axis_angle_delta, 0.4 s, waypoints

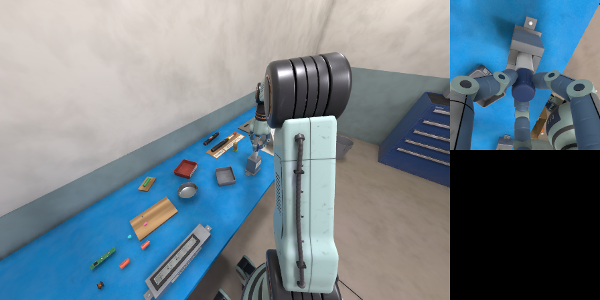R 299 -371 161, 0 1 -100, -98 20 0, 19, tips 0 -18 146, 11 11 145, -18 5 146. Base. Camera 34 146 610, 52 -57 -64, -74 -67 0

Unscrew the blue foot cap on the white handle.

position: 0.0 0.1 0.1; rotation: 0.00 -0.01 1.00 51.7; gripper: 0.4; thumb: 0.0 1.5 -0.7; index: -1.4 -1.5 -1.0; middle: 2.3 -0.6 -1.2
base: 0.0 0.0 0.0
